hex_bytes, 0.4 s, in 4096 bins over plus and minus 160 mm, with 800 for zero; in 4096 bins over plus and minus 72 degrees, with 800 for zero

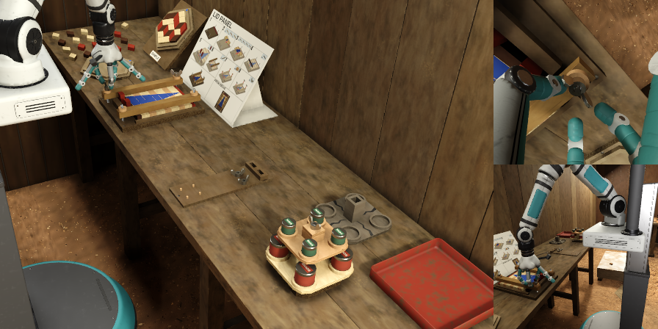R -440 937 1870, 0 100 0, -38 0 92, 42, tips 0 -28 145, 111 -36 131, 17 24 147, -18 24 147, -113 -37 129. Base. Camera 1827, 3 56 83, 100 -5 0

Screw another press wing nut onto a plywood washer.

8DD82B7FB800800800B768007EC808800800800800800800800800800800800800800800800
